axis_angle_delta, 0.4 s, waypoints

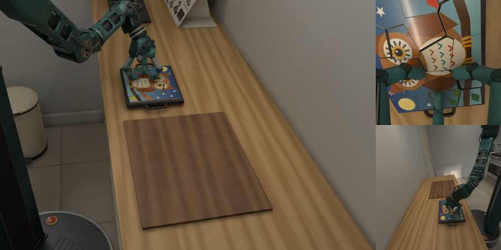R 241 449 30, 6 -1 -100, -97 24 -6, 48, tips 0 -32 139, 29 17 138, -27 16 140. Base. Camera 654 -712 809, -16 76 -63, 96 25 7

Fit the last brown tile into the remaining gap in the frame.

position: 0.2 0.6 3.7; rotation: -1.00 0.00 -0.01 0.4; gripper: 5.5; thumb: 0.0 -0.3 0.3; index: 0.4 0.2 0.5; middle: -0.5 0.3 0.4
